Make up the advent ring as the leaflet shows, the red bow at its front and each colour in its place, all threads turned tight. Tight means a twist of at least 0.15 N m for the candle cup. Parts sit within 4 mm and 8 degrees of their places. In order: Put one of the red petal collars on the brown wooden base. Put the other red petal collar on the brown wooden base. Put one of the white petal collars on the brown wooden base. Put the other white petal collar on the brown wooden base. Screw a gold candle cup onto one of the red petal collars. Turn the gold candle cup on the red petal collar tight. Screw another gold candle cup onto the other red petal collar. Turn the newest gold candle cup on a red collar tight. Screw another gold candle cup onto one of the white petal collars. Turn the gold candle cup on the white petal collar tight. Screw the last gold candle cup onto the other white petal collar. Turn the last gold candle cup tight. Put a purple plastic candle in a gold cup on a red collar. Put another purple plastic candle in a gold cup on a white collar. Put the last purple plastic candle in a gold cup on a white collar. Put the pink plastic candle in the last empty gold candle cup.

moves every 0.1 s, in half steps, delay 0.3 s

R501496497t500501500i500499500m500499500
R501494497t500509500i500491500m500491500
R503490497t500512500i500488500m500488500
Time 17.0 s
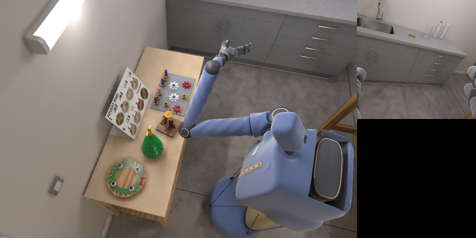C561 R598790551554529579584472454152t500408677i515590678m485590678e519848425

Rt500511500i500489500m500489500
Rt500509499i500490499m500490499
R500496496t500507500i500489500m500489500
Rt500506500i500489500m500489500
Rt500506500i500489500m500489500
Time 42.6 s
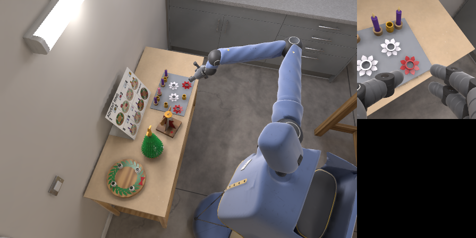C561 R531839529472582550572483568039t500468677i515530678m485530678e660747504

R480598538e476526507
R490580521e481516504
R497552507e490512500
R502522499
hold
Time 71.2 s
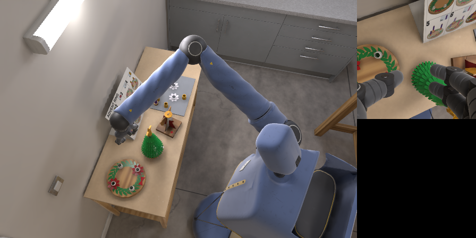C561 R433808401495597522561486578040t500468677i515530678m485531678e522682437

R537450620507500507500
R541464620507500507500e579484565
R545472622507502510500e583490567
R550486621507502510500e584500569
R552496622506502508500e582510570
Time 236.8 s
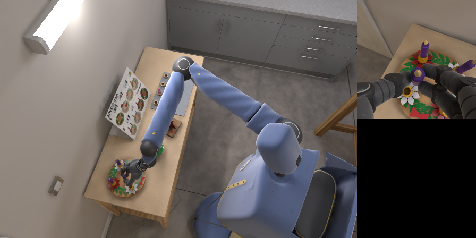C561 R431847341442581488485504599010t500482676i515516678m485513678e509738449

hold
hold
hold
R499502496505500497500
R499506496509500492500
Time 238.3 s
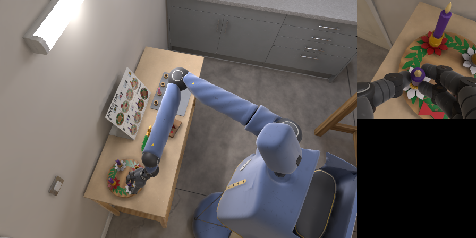C561 R434864339446583490484501599010t500482676i515516678m485513678e505746444

Rt500500499i500499500m500499500
Rt500498500i500502500m500502500
Rt500497500i500503500m500503500
Rt500496500i500504500m500505500
Rt500492500i500508500m500511500
Rt500494500i500508500
Rm500508500
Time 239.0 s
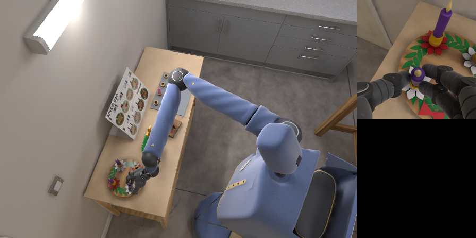C561 R434864339446583490484501599015t500479676i515518678m485515678e505746444

hold
hold
R508490497t500499500
R519476499
R530460501
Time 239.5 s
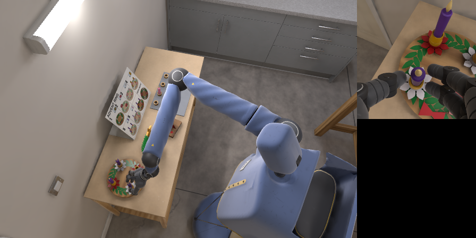C561 R434864339446583490484501599030t500473676i515526678m485526678e505746444

R541446503
R554438501499502498500
R570436500497506499500
R584436512496510498500e523444523
R595436536497512495500e537434535
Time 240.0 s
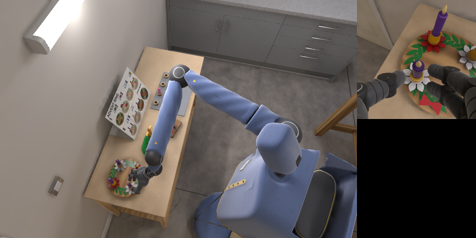C561 R439857340445583490484501599032t500472676i515527678m485526678e507740446

R595438563499514496500e551432550
R588448585501518494500e561438557
R577456600501520494500e572444565
R568464609502520496500
R560472614504520495500
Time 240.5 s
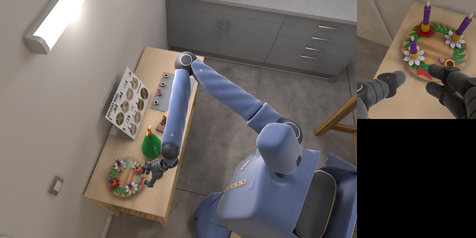C561 R464839350446584493494504600032t500472676i515527678m485526678e518721456

R554478621504522495500
R549482624505522497500e603482579
R546486626505522497500e608486576
R540490628505522497500e614494574
R535494629506524498500e616504573
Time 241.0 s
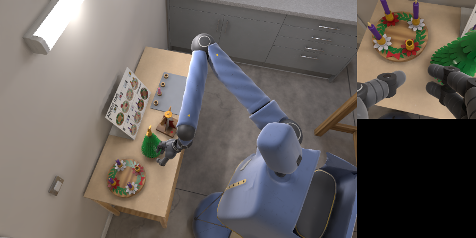C561 R480832380448585503512503599032t500472676i515527678m485526678e541713476

R529498630504524499500e620516568
R527500630504524499500e621522562
R522504631504522499500e621524555
R519506630504522499500
R515508631504522499500
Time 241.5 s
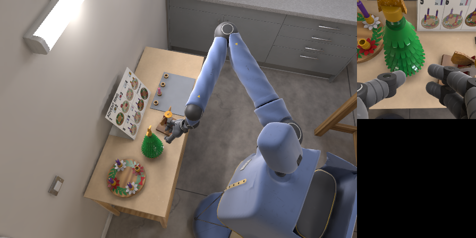C561 R489830415451586516532500595032t500472676i515527678m485526678e572714494

R512514630506522501500
R508518631504522502500e594540527
R502522630504520502500e585536521
R497526629504520502500e576538518
R491530628502518503500e566542515
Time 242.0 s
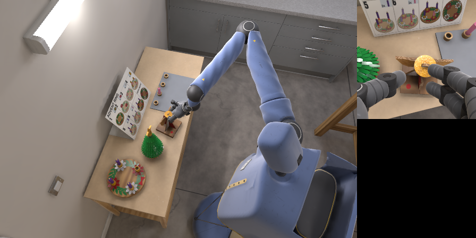C561 R494833450455585528549498587032t500472676i515527678m485526678e599722504

R484536625503518505500e552542512
R476542624505516507500e536542509
R466550613503514508500e517546507
R455556607504514509500e503544505
R446564591504510509500e482542503
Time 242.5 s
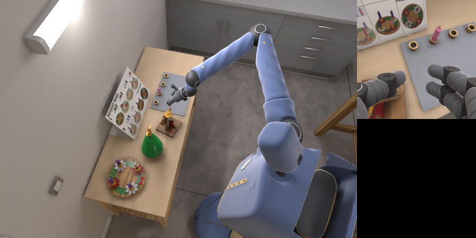C561 R491842485459584536564498577032t500472676i515527678m485526678e613731507

R438568572
R443560551503500505500
R457544530
R475524513
R488508501
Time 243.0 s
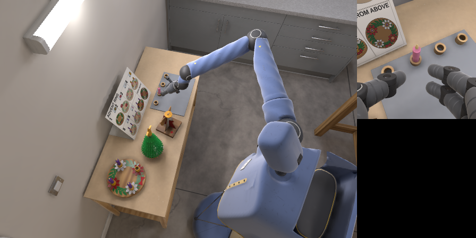C561 R480857509459581541570500571032t500472676i515527678m485526678e609739507

hold
hold
hold
hold
R491506504
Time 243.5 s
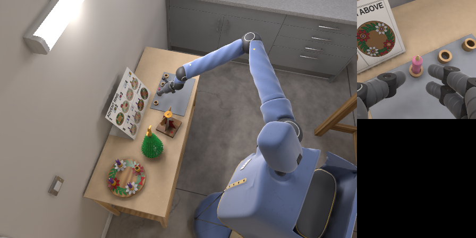C561 R474864514458580542570500571032t500472676i515527678m485526678e604743507

R484516511
R480524514
R480526514
R485524513
R486522512
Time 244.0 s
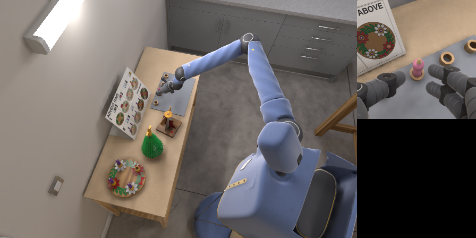C561 R471868516457580542570500571032t500472676i515527678m485526678e601745507

R490520507
R492516506
R495506503
hold
hold
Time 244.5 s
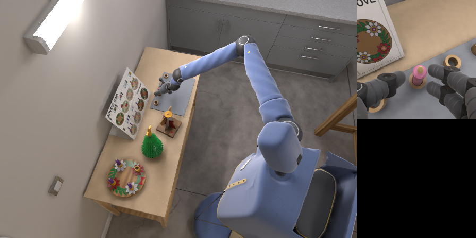C561 R467875519457580542570500571032t500472676i515527678m485526678e597748506

Rt500503500i500496500m500497500
Ri500495500m500496500
hold
Rt500503500i500495500m500496500
Rt500503500i500495500m500496500
Rm500496500
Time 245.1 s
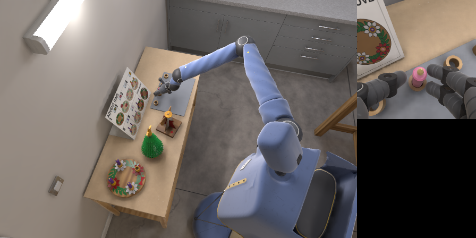C561 R467875520457580542570500572026t500474676i515523678m485524678e597749506

Rt500503501i500495500m500496500
Rt500503501i500495500m500496500
Rt500504500i500495500m500496500
Rt500505500i500495500m500496500
Rt500500499i500500499m500496501
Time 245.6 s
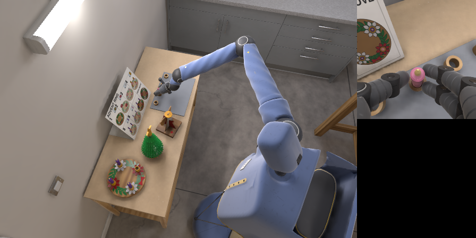C561 R467875520457580542570500572018t500478676i515518678m485519678e597749506

Rt500499500m500496501
Rt500503499i500496499m500499500
Rt500507498i500494499m500498498
Rt500508498
Rm500497498
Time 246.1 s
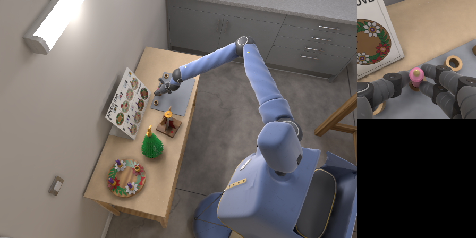C561 R467875520457580542570500572014t500479677i515516678m485514679e597749506

hold
Ri500494498
hold
R501494497
R501482497e498494501
R501468497e501486502
R501456497e507482500
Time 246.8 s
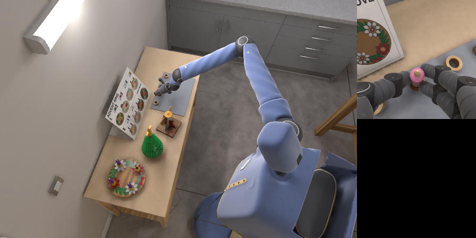C561 R467875520457580542570500572011t500481677i515515679m485515678e597749506

R501452494e506482501
R501446494
R499440498
R501440497
R501440497
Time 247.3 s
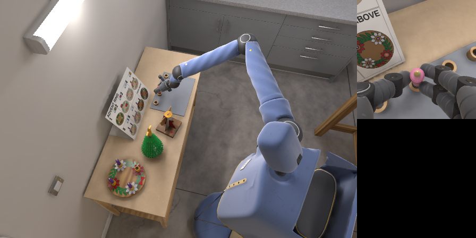C561 R467865520457580542570500572011t500481677i515515679m485515677e599743506

R501440497
R501438497t500506498
R504438495i500493498m500496499e509474499
R509432492e516470499
R517414483502498499500t500507497i500493497e526464499
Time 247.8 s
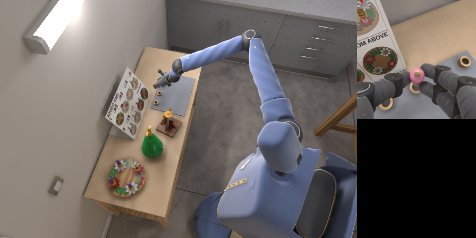C561 R467851520457580542570500572011t500481677i515515679m485515677e602738507

R529396475501498497500e533462499
R534382464499498496500t500508497i500492497e537454497
R534376454499498496500e533452494
R532374441498496497500m500496498e528446491
R529378434498496497500e522446490
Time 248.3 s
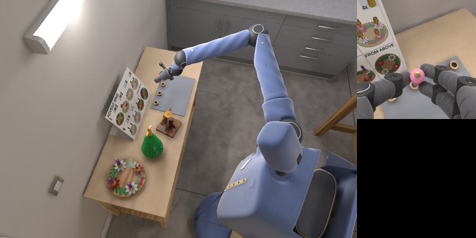C561 R472827515457580541569500573010t500482676i515514678m485514678e611726506

R525382424498496497500e514448488
R524388415497496495500e505448487
R520398406495496496500e496448483
R515402395494496499500e493446483
R509412387494496499500e485446481
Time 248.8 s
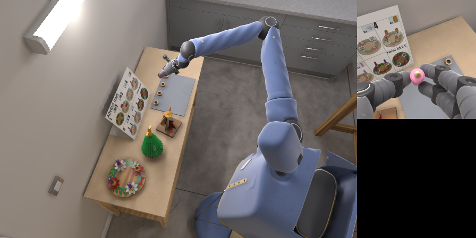C561 R480796498457582538566500575010t500482676i515514678m485514677e617712503

R507420381493494497500e476448480
R501432375492494498500e471452479
R496442371491494501500e467452477
R493454366491492501500e459456475
R491464363491492501500e453454471
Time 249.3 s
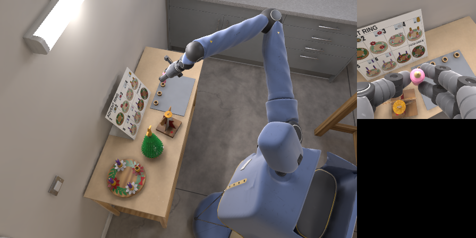C561 R483775470455583532562503578010t500482676i515514678m485514677e612697498

R485476362488492501500e459426455
R481486363488492501500e463408443
R479496364489492502500e453432450
R476510363488492504500e436468464
R470524365487492502500e422490471
